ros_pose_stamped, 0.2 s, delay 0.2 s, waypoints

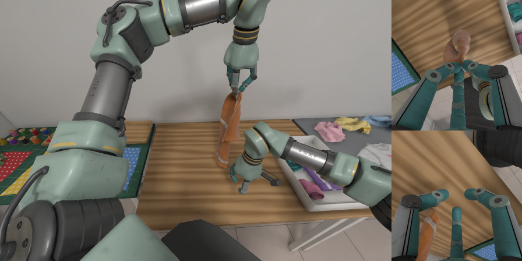R 442 101 929, 1 3 -100, -80 60 1, 31, tips 0 -24 146, 20 12 147, -20 12 147. L 546 231 1236, 22 9 -97, 67 -74 8, 4, tips 0 19 146, 4 2 148, -6 1 148. Base. Head 37 39. Camera 95 54 1439, 61 47 -63, 61 -80 0
right_pose: {position: {x: 0.4419, y: 0.1012, z: 0.9291}, orientation: {x: -0.447, y: 0.894, z: 0.014, w: 0.011}}
right_gripper: {position: 0.0310}
right_thumb: {thumb_x: 0.0000, thumb_y: -0.0235, thumb_z: 0.1463}
right_index: {index_x: 0.0203, index_y: 0.0116, index_z: 0.1469}
right_middle: {middle_x: -0.0204, middle_y: 0.0118, middle_z: 0.1470}
left_pose: {position: {x: 0.5465, y: 0.2313, z: 1.2360}, orientation: {x: -0.925, y: -0.359, z: -0.120, w: 0.003}}
left_gripper: {position: 0.0035}
left_thumb: {thumb_x: 0.0000, thumb_y: 0.0189, thumb_z: 0.1465}
left_index: {index_x: 0.0039, index_y: 0.0017, index_z: 0.1476}
left_middle: {middle_x: -0.0060, middle_y: 0.0013, middle_z: 0.1484}
base: {forward: 0.0000, left: 0.0000, turn_left: 0.000}
head: {pan: 0.650, tilt: 0.682}

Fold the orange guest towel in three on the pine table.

right_pose: {position: {x: 0.4451, y: 0.0722, z: 0.9291}, orientation: {x: -0.502, y: 0.865, z: 0.018, w: 0.015}}
right_gripper: {position: 0.0307}
right_thumb: {thumb_x: 0.0000, thumb_y: -0.0241, thumb_z: 0.1465}
right_index: {index_x: 0.0209, index_y: 0.0121, index_z: 0.1461}
right_middle: {middle_x: -0.0203, middle_y: 0.0116, middle_z: 0.1461}
left_pose: {position: {x: 0.5608, y: 0.1794, z: 1.2260}, orientation: {x: -0.925, y: -0.361, z: -0.122, w: -0.003}}
left_gripper: {position: 0.0192}
left_thumb: {thumb_x: 0.0000, thumb_y: 0.0017, thumb_z: 0.1380}
left_index: {index_x: -0.0225, index_y: 0.0131, index_z: 0.1279}
left_middle: {middle_x: 0.0220, middle_y: 0.0130, middle_z: 0.1282}
base: {forward: -0.0003, left: -0.0001, turn_left: 0.000}
head: {pan: 0.633, tilt: 0.688}
